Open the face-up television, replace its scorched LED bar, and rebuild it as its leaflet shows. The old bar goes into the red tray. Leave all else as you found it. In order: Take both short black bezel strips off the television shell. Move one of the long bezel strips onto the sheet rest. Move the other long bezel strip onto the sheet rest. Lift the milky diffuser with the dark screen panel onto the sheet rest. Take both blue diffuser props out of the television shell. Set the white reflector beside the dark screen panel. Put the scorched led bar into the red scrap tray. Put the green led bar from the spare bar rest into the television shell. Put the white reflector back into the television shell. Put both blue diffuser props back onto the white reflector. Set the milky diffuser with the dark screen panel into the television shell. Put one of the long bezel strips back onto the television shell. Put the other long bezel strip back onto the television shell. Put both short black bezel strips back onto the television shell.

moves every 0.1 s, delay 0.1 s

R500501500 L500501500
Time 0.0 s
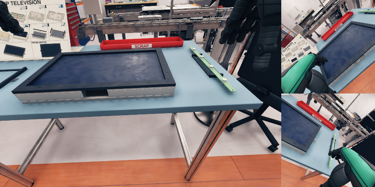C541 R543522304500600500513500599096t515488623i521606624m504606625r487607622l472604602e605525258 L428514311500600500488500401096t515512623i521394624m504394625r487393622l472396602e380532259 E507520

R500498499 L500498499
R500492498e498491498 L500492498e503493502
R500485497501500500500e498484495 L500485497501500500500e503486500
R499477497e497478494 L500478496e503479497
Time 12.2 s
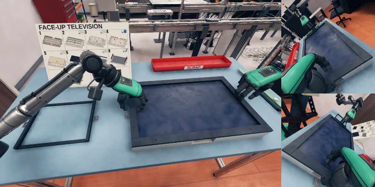C547 R611596336500600499401500489038t515521624i524573625m506573625r490540566l478539560e620550262 L492597323500600500401500488037t515479624i524427625m506427625r490460566l479461560e408574271 E494540

hold
R500501500
hold
R500501500 L499501501
hold
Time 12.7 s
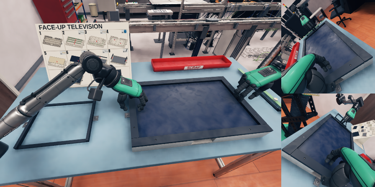C547 R611596336500600499401500489038t515521624i524573625m506573625r490540566l478539560e620550262 L492597323500600500401500488037t515479624i524427625m506427625r490460566l479461560e408574271 E494540

hold
hold
R500503500 L500502500
R500505500 L500504500
R501506499 L500505500
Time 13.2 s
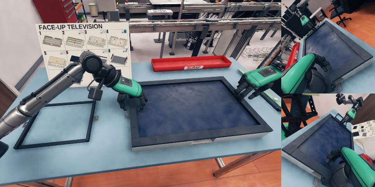C547 R611597336500600499401500489038t515521624i524573625m506573625r490540566l478539560e620551262 L492597323500600500401500488037t515479624i524427625m506427625r490460566l479461560e408574271 E494540

R501505499 L500505500
R501505500 L500505500
R500504500501500500500 L500505500
R500504500 L500504500
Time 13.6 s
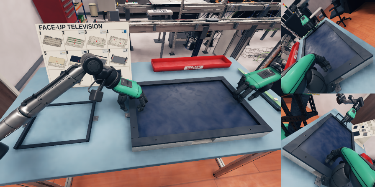C547 R611599336500600499401500489038t515521624i524573625m506573625r490540566l478539560e619551262 L492599323500600500401500488037t515479624i524427625m506427625r490460566l479461560e408575271 E494540

R500503500 L500503500
R500504500 L500504500
R500504500 L500504500
R500504500 L500504500
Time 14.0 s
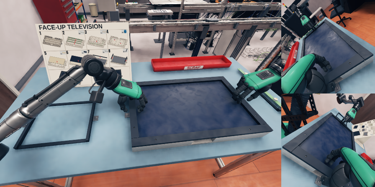C547 R611600336500600500401500489038t515521624i524573625m506573625r490540566l478539560e619551262 L492600323500600500401500488037t515479624i524427625m506427625r490460566l479461560e408575271 E494540

R500504499 L500504500
R500504499 L500504500
R500501500 L500501500
Ri500501500
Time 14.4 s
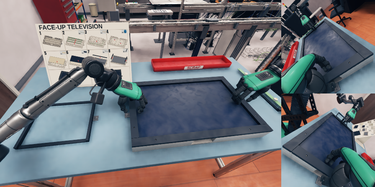C547 R611601336500600500401500489038t515521624i524573625m506573625r490540566l478539560e620552262 L492601323500600500401500488037t515479624i524427625m506427625r490460566l479461560e408576270 E494540

R500501500
hold
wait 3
R500502500 L499502499
R500503499499500499500 L499503499501500500500
